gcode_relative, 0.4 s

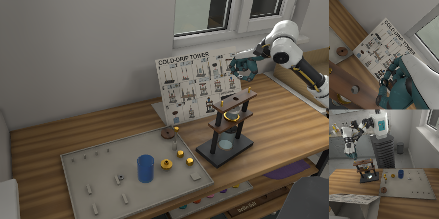R 457 -401 309, 0 0 -100, 98 -20 0, 7, tips 18 32 106, 18 63 108, 6 45 63, -10 42 56, -22 41 51. Base. Camera 152 488 825, 47 -65 -60, -80 -60 4

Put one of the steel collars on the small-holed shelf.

G91 G1 X-0.8 Y1.2 Z0.7 A0.0 B0.0 C0.0 S0.0
M100 (base) -7.5 -13.5 -2.6
